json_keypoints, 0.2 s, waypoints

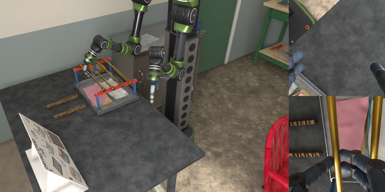R 576 -105 985, 13 0 -99, -99 0 -13, 6, tips 0 -12 145, 12 12 147, -12 11 147. L 404 374 1047, 0 0 -100, 71 71 0, 113, tips 0 66 146, 12 -64 146, -12 -64 147. Base. Camera 1105 1302 1918, -45 -66 -61, -82 57 0
{"right": {"points": [560.8, -105.8, 1104.3, 589.1, -105.4, 987.0, 563.1, -105.4, 983.6], "thumb": [0.0, -11.8, 145.3], "index": [11.5, 11.6, 146.8], "middle": [-11.5, 11.4, 146.7]}, "left": {"points": [403.8, 374.0, 1167.4, 450.7, 421.2, 1047.5, 356.7, 327.6, 1047.3], "thumb": [0.0, 65.7, 145.7], "index": [11.5, -64.0, 146.4], "middle": [-11.5, -64.0, 146.8]}, "base": [0.0, 0.0, 0.000]}

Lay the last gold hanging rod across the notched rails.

{"right": {"points": [562.0, -103.9, 1101.8, 586.3, -104.2, 983.8, 566.5, -104.2, 981.4], "thumb": [0.0, 2.2, 139.6], "index": [11.5, -1.6, 141.4], "middle": [-11.5, -2.7, 140.7]}, "left": {"points": [403.6, 374.0, 1167.5, 450.5, 421.3, 1047.6, 356.5, 327.7, 1047.3], "thumb": [0.0, 64.7, 145.8], "index": [11.5, -64.1, 146.3], "middle": [-11.5, -64.5, 146.7]}}
